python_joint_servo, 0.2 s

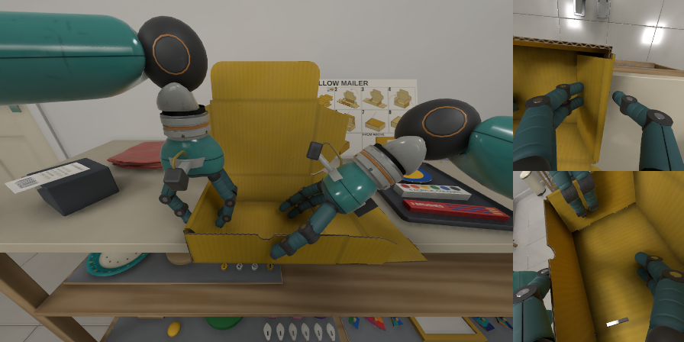R joints 36 39 -31 106 77 -70 67, 414 -50 839, 4 70 -71, 93 -28 -23, 107, tips 0 -62 145, 12 60 147, -12 65 145. L joints 69 40 -62 102 71 -93 -17, 431 93 848, 1 0 -100, -3 100 0, 41, tips 0 29 145, 12 -29 147, -12 -29 146. Torso joints 478. Base. Head 0 28. Camera 198 0 1060, 88 0 -47, 0 -100 0
right.servo_j([0.620, 0.675, -0.540, 1.851, 1.344, -1.224, 1.162])
right.gripper.move(0.107)
right.move_thumb(0.000, -0.062, 0.145)
right.move_index(0.012, 0.060, 0.147)
right.move_middle(-0.012, 0.065, 0.145)
left.servo_j([1.212, 0.706, -1.080, 1.774, 1.234, -1.621, -0.302])
left.gripper.move(0.041)
left.move_thumb(0.000, 0.029, 0.145)
left.move_index(0.012, -0.029, 0.147)
left.move_middle(-0.012, -0.029, 0.146)
torso.move(0.478)
base.move(0.000, 0.000, 0.000)
head.move(-0.001, 0.487)

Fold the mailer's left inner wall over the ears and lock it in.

right.servo_j([0.619, 0.661, -0.548, 1.794, 1.386, -1.244, 1.148])
right.gripper.move(0.105)
right.move_index(0.012, 0.059, 0.147)
right.move_middle(-0.012, 0.063, 0.147)
left.servo_j([1.193, 0.714, -1.088, 1.780, 1.213, -1.604, -0.306])
left.gripper.move(0.039)
left.move_thumb(0.000, 0.026, 0.145)
left.move_middle(-0.012, -0.029, 0.147)
torso.move(0.477)
